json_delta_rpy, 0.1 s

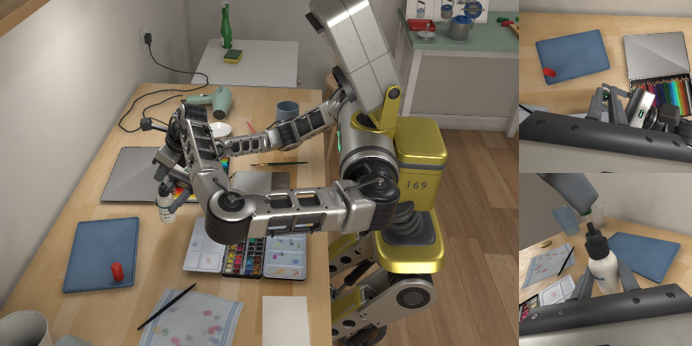R 548 47 101, 46 83 -31, 87 -49 0, 41. L 548 49 205, 47 -12 -88, -24 -97 0, 12. Base. Camera 202 998 944, 8 -80 -60, -99 -10 0

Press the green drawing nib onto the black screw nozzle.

{"right": {"grip": 0.27}, "left": {"grip": 0.06}}
